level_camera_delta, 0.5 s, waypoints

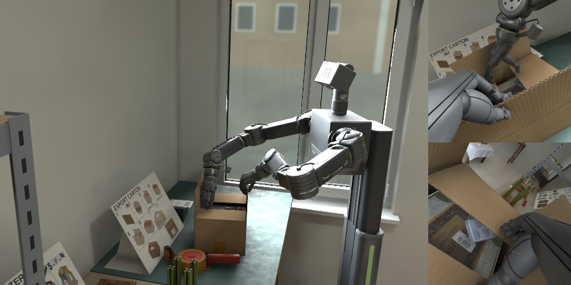R 2 745 1703, 0 100 0, -16 0 -99, 81, tips 13 -8 103, 18 90 104, 4 90 105, -10 90 102, -24 88 86. L 157 660 1653, 0 95 32, 100 2 -8, 0, tips 13 -34 105, 18 -45 105, 3 -46 105, -11 -46 103, -24 -46 92. Base. Camera 1714, 1 26 96, 100 -2 0

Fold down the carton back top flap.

R500501500500499500499t500501501i500500500m499500499l500500499 L478508502497495485500t502479490i499508496m500504498r501504498l501503499 B499500500
